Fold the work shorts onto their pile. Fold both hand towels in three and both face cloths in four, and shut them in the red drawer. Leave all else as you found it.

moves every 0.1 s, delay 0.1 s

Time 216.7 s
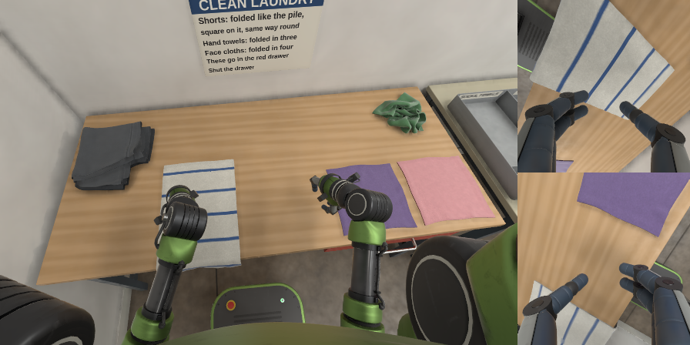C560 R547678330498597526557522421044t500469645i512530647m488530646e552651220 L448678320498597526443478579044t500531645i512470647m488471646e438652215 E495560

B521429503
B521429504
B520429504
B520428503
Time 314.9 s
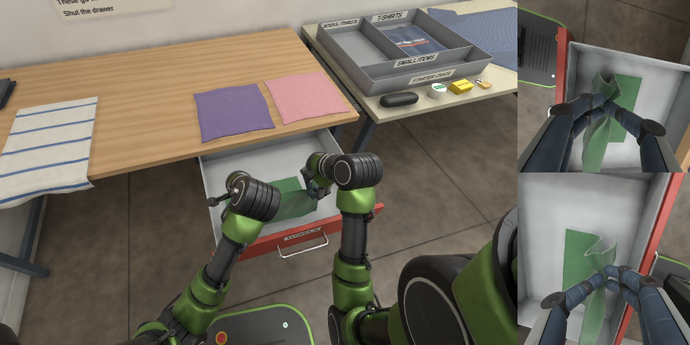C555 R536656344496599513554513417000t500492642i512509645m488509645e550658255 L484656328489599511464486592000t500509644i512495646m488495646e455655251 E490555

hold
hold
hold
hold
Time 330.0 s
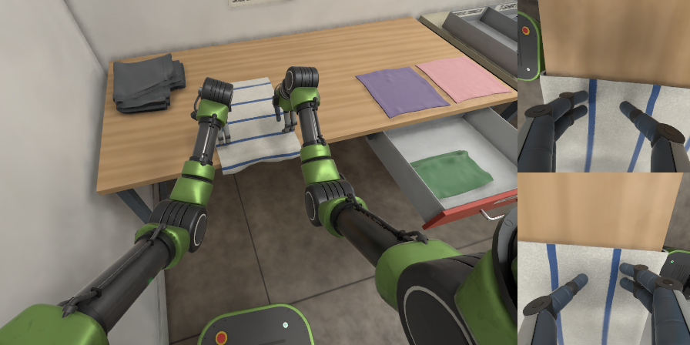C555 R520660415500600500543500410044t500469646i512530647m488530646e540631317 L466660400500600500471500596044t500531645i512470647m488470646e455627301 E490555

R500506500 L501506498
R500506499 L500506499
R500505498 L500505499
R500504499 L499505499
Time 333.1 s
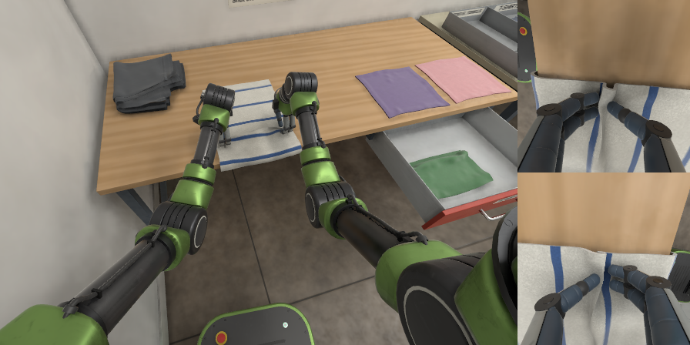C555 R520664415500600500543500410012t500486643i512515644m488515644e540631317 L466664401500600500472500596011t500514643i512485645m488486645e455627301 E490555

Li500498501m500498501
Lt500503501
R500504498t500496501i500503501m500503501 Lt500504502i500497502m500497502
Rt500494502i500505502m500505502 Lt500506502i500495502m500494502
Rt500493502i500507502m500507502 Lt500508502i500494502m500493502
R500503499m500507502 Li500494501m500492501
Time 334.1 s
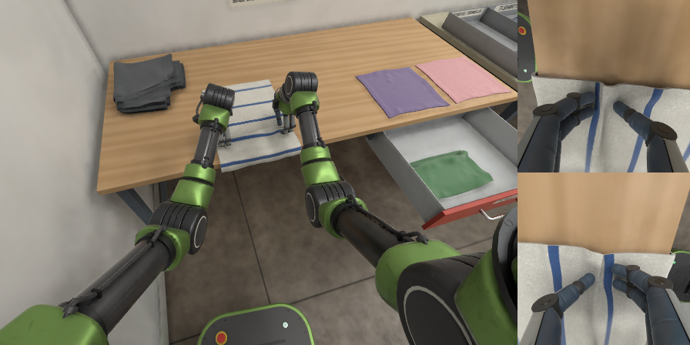C555 R520664416500600501543501410026t500478645i512520646m488521646e540631317 L466664401500600501472499596027t500523645i512479646m488479646e455628301 E490555

R500503498t500504499i500498500m500498500 Lt500494499i500504500m500503500
Rt500510497i500493498m500493498 Lt500485495i500511497m500511497
Rt500515495i500489497m500489497 Lt500477490i500517494m500517494
Rt500515494i500488496m500488496 Lt500481492i500515495m500516495
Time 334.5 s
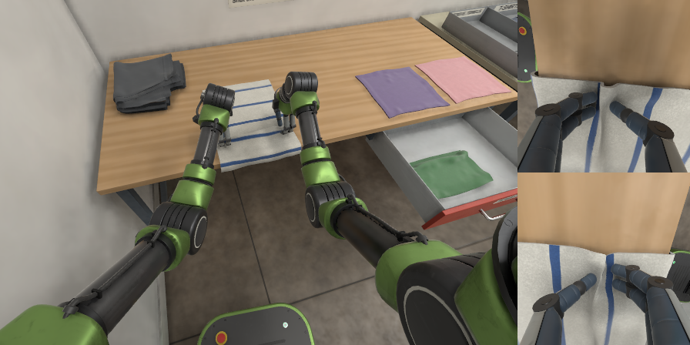C555 R520664415500600500543500410012t500486643i512515645m488515644e540631317 L466664400500600500472500596004t500509641i512488643m488488643e455628301 E490555

R499502499t500514494i500487496m500488496 Lt500490496
Rt500508497i500492498m500493498 Lt500496500i500505500m500505500
R500501499t500503500i500496500m500497500 L500501499t500499501i500503500m500502500
R500502499t500500501i500499501m500500501 L500502499t500501502i500501501m500500501
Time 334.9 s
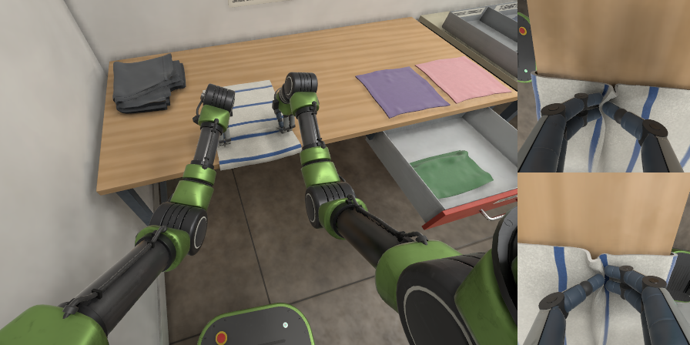C555 R520664415500600500543500410001t500492641i512510644m488509643e540631317 L466664400500600500472500596000t500507641i512490644m488491644e455628300 E490555

Rt500498502i500500501m500501502 L499503499t500503502i500500501m500499501
Rt500497502i500501501m500502502 Lt500504502i500499501m500498501
Rt500497502i500502501 Lt500504502i500498501
R500504499t500499501i500501501 Lt500502501i500499501
Rt500506498i500495499m500496499 Lt500494498i500504499m500504499
Rt500514493i500488496m500489496 Lt500486493i500511496m500510496
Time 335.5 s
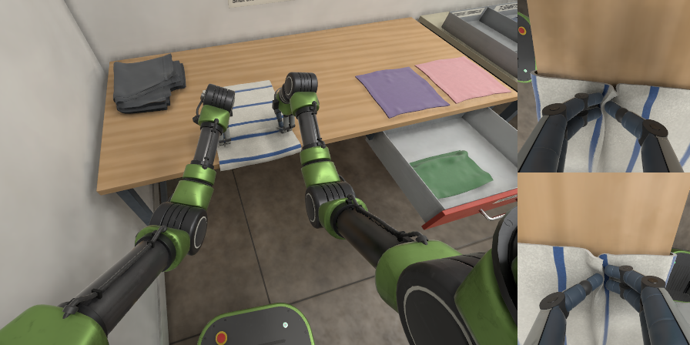C555 R520664416500600501543501410002t500491643i512510644m488510644e540631317 L466664401500600501472499596002t500509643i512490644m488490644e455628301 E490555

R500503499t500518491i500485494m500486494 Lt500482491i500514494m500514495
Li500514494m500513495
Rm500487494
Ri500486494
Rt500517491
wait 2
R499497499 L500496499
R499489500 L500489500
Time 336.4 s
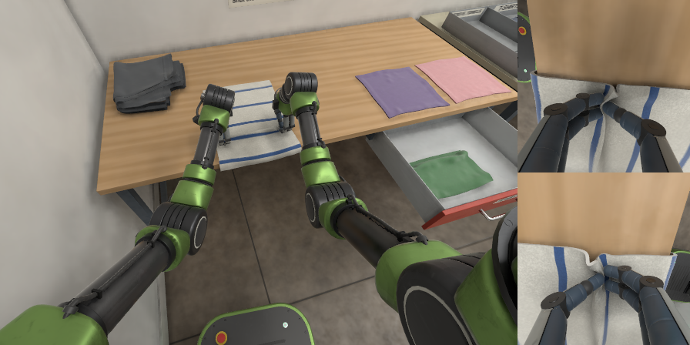C555 R520664415500600500543500410000t500492642i512508644m488508644e540631317 L466664400500600500472500596000t500507642i512492644m488493644e455628301 E490555

R499481500 L499481500m500513494
R499474500 L499474500
R499470499502499500500 L499469499502499500500
R499467500503499501500 L500466500503499501500
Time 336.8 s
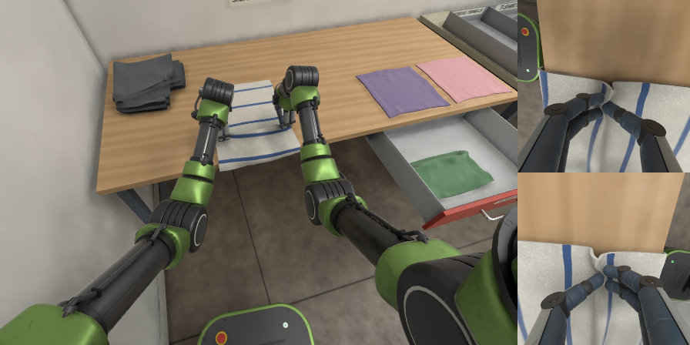C555 R520657415500600501543501410000t500492642i512507644m488508644e540630318 L466657400500600501472499596000t500507642i512492644m488493644e455626301 E490555

R499463500505498501500 L500462500505499502500
R499459501506498501500 L499459501506499502500
R499455501507498502500 L499455500507499502500t500483491
R498451502507498502500m500486494 L499452500507499502500
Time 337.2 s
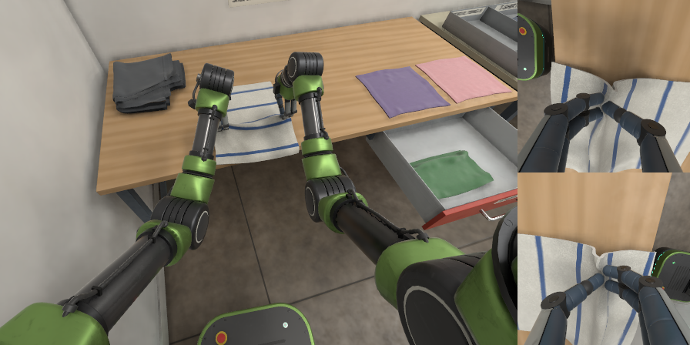C555 R519644416498600507545507411000t500492642i512507644m488508644e540628319 L466644401498600507471493595000t500507642i512492644m488493644e456625302 E490555

R498449502507498502500t500518490 L499449500507499502500i500514494
R498448501507498502500 L498448500508499502500
R498448501507498502500 L498448500508499502500
R498449500507498502500 L498449499508499502500
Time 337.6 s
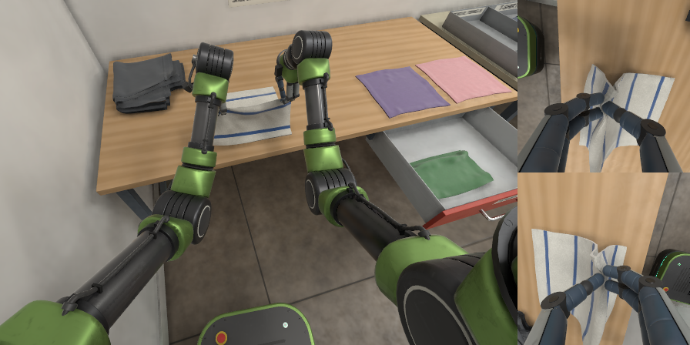C555 R519627417496599515547516413000t500492642i512507644m488508644e540624323 L465627402495599516470483594000t500507642i512493644m488493644e458622305 E490555

R498451499507498502500 L499451499507498502500
R498453497508497502500t500516492 L499453497507498502500
R498456493508497501500i500490496m500489495 L500456493507498502500
R499458488508497501500 L500457488508498502500
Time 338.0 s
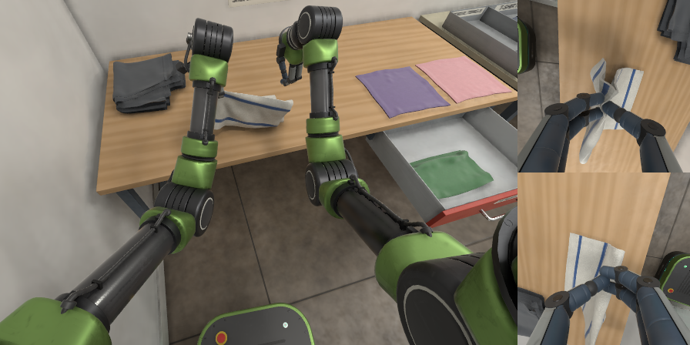C555 R518612417493597524549524416000t500500639i512503643m488504643e540620326 L465611401493597524469475592000t500507642i512493644m488493644e460618307 E490555

R500460482507498501500t500491506i500504504m500504504 L501460482507498502500
R500472485505499501500t500493506i500502503m500502503 L501471484505499501500m500513494
R500484490t500496504i500500502m500500502
Rt500498501i500501500m500500501
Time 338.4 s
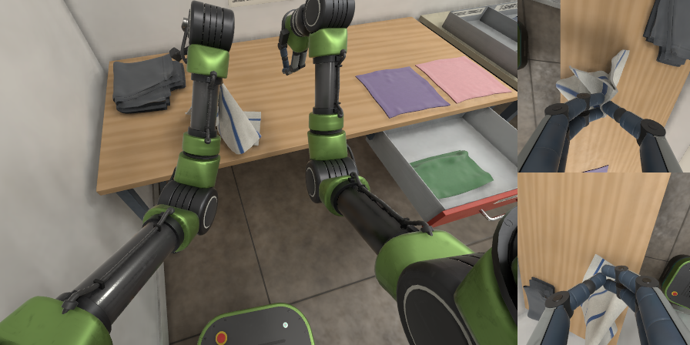C555 R518601413491595530550530419000t500493645i512505646m488506646e540620327 L466601397491595530468468589000t500507642i512493644m488493644e462617308 E490555

Rt500509496i500492497m500492497
Rt500518490i500485493m500485493
Rt500520488i500483492m500483491
Rt500513493i500489495m500489494
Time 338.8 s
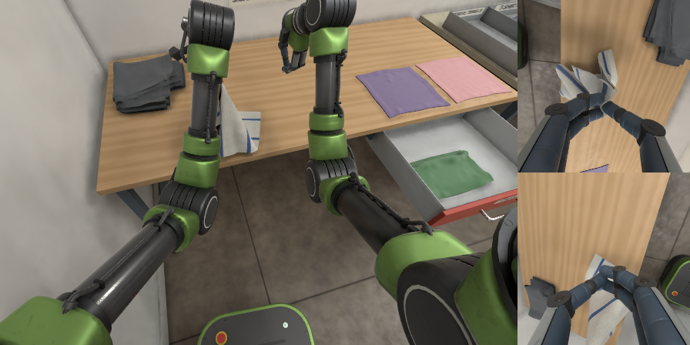C555 R518601413491595530550530419000t500498642i512502645m488502645e540620326 L466601397491595530468469589000t500507642i512493644m488493644e462617307 E490555

Rt500506498i500495498m500495498
Rt500499501i500501500m500501500
Rt500497501i500502501m500502501
Rt500498500m500501500
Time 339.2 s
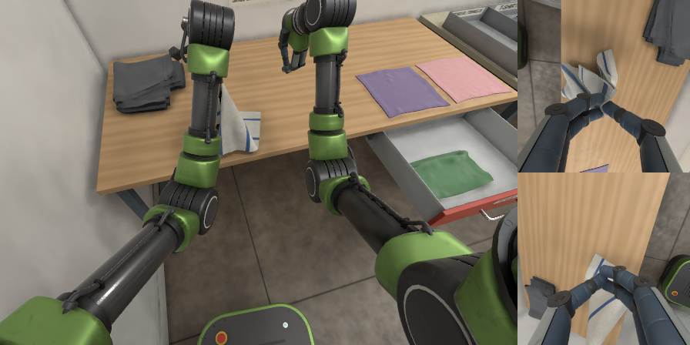C555 R518601413491595530550530419000t500496644i512504646m488504646e540620327 L466601397491595530468469589000t500507642i512493644m488493644e462617307 E490555

Rt500499500
Ri500499500
Rm500499500
hold
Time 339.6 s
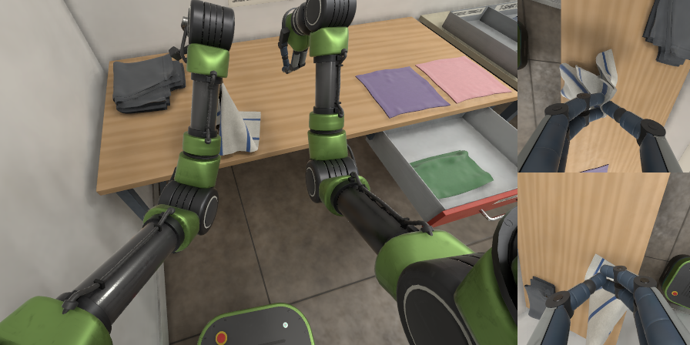C555 R518601413491595530550530419000t500495644i512504646m488504646e540620327 L466601397491595530468469589000t500507642i512493644m488493644e462617307 E490555

hold
hold
hold
Rt500501500
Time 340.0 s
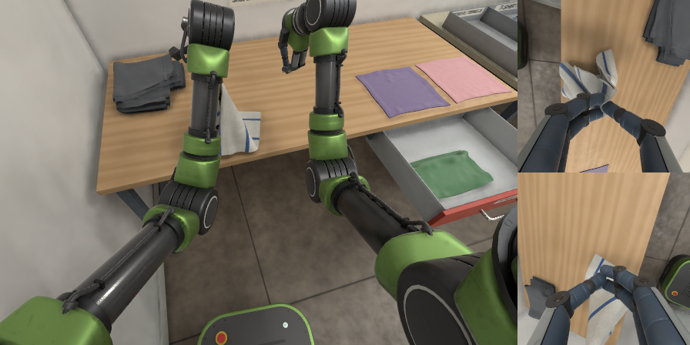C555 R518601413491595530550530419000t500495644i512503646m488503646e540620327 L466601397491595530468469589000t500507642i512493644m488493644e462617307 E490555

hold
hold
hold
hold
hold
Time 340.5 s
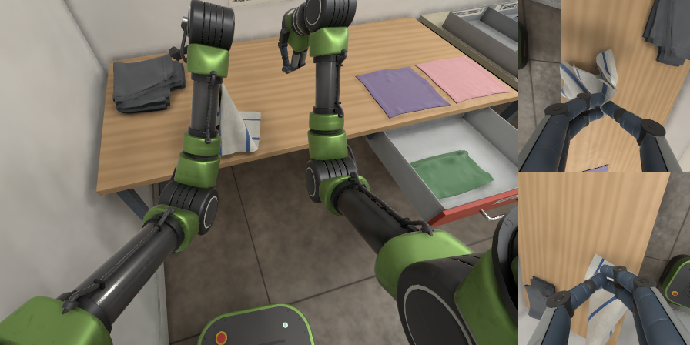C555 R518601413491595530550530419000t500495644i512504646m488504646e540620327 L466601397491595530468469589000t500507642i512493644m488493644e462617307 E490555

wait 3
R494508503499501500500t500498501i500501500m500501500 L497510494499501500500
R488517508497501499500t500488502i500512501m500512501 L495522489497502499500
R484525512496501499500t500482502i500517501m500517501 L493532486496502499500
R483527514495502499500t500477500i500523500m500523500 L492535485495502499500
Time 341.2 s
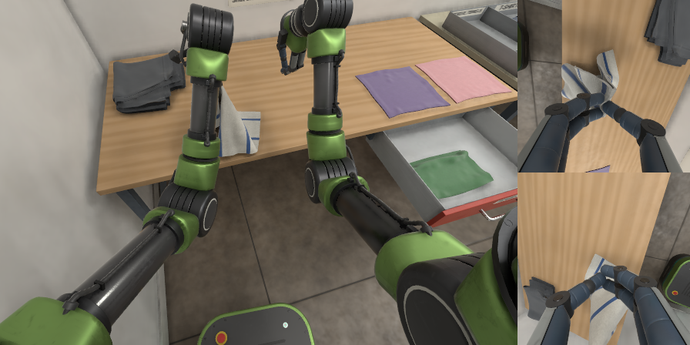C555 R516605414492596528549528418004t500488645i512509647m488509647e538620326 L465605395491595528469470590000t500507642i512493644m488493644e460621305 E490555

R482527513496502499500t500484500i500517500m500517500 L492536486495502499500
R482527513496502499500 L492536487495502499500
R483527512496502499500i500505500m500505500 L491535488495502499500
R483528512496501500500 L491535490495502499500
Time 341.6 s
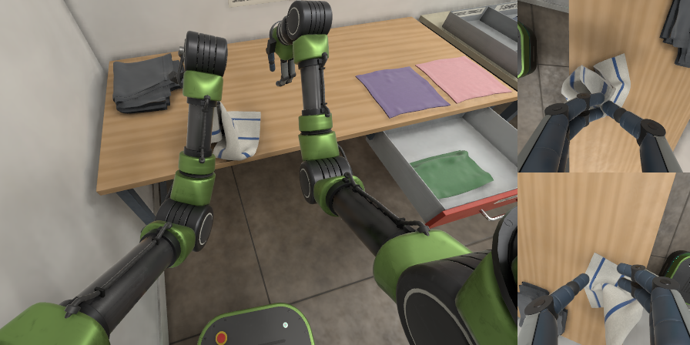C555 R510614419494597523548523415042t500470646i512529647m488529647e535619326 L463618391493597523471476593000t500507642i512493644m488493644e457628300 E490555

R483528512495501499500 L490536491495502499500
R482528512495501499500 L489536493494502498500
R482528512496502499500 L488536493494502498500
R482528512496502499500 L488536494493502498500
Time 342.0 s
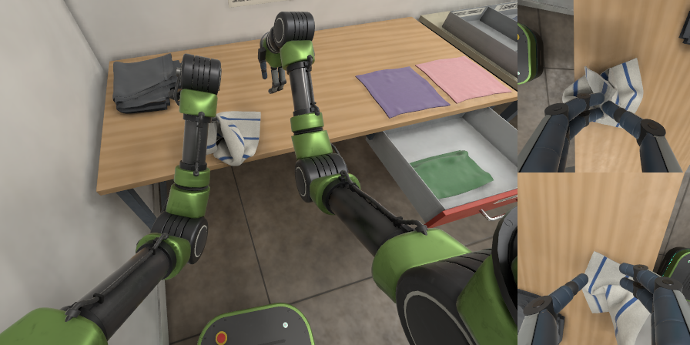C555 R505624423495598517547517413044t500469646i512530647m488530647e532617327 L459630388495598517473482595000t500507642i512493644m488493644e454633295 E490555

R483528512496502499500 L488536494494502498500
R483528511496501499500 L488536494494501498500
R483529511495501499500 L487536494494501498500
R484527510496501499500 L488534495494501499500
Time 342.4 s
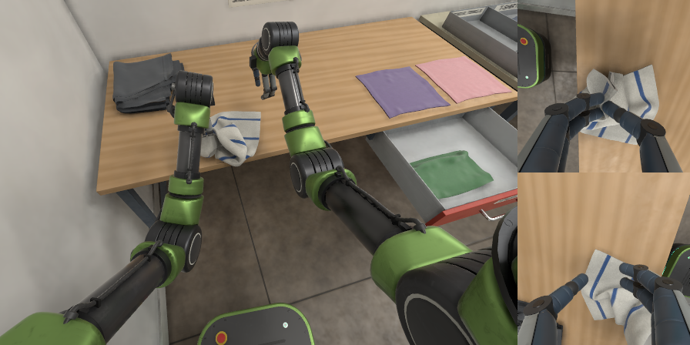C555 R499634428496599512545512412044t500469646i512530647m488530647e529613329 L456642386498599510474490596000t500507642i512493644m488493644e450636292 E490555

R488519506497501499500 L491524496496501499500
hold
hold
hold
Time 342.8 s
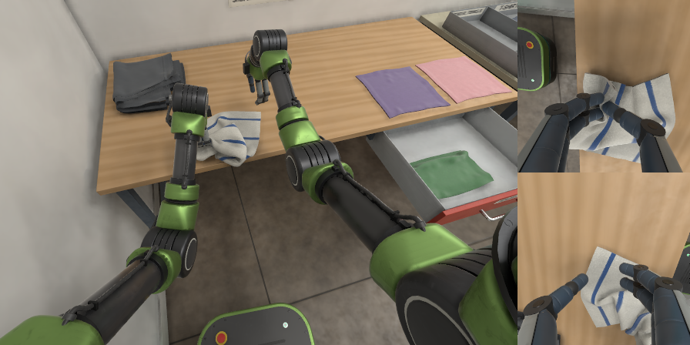C555 R496640430498600508545508411044t500469646i512530647m488530647e528611330 L453650385499600505475495597000t500507642i512492644m488493644e449638290 E490555

L500499499
hold
Lt500486492i500511495m500511495
Lt500499498i500500499m500499499
Lt500515503i500486502m500486502
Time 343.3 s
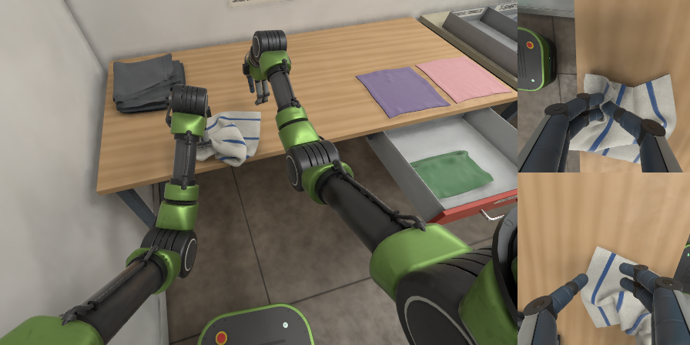C555 R495640430498600508545508411044t500469646i512530647m488530647e528611330 L453650385499600505475495597000t500507642i512492644m488492644e449638290 E490555

Lt500520504i500482503m500482503
Lt500519503i500483502m500483502
Lt500509501i500491501m500491501
Li500497500
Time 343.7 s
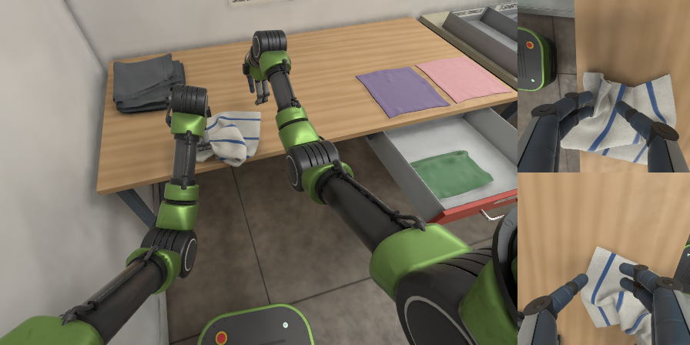C555 R495640430498600508545508411044t500469646i512530647m488530647e528611330 L453650385499600505475495597036t500527645i512474647m488475646e449638290 E490555

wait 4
R499501500 L499489502500498500500t500503500i500497500m500497500
R498503501499499500500 L497480505500496500500t500504500i500496500m500496500
R496505501 L496477510500495500500
R496506501499499500500 L495481515500494500500
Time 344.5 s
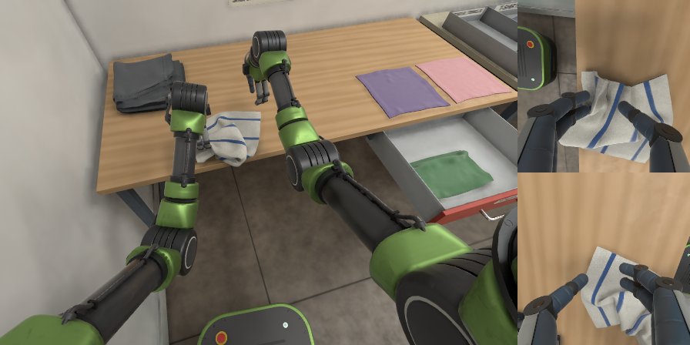C555 R495641430498600507545508411044t500469646i512530647m488530647e528610330 L452646386499600505473495596042t500530646i512471647m488471647e449635293 E490555

R495508500498499499500 L493489523499492500500
R495509500 L491495531498490499500
R494511501497500499500 L488501540498488499500
R494514501496500499500 L487505547498487499500
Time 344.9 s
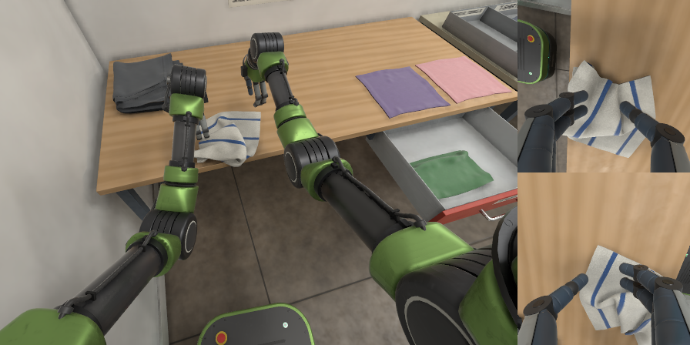C555 R493644431498600505546505411044t500469646i512530647m488530647e526608331 L450643395499600503463497593044t500531646i512470647m488470647e449627302 E490555

R494515501496500499500 L488507546498487499500
R495515500496500499500 L489509540498488499500
R496516500 L492511529499490500500
R497516499 L494514520500493500500
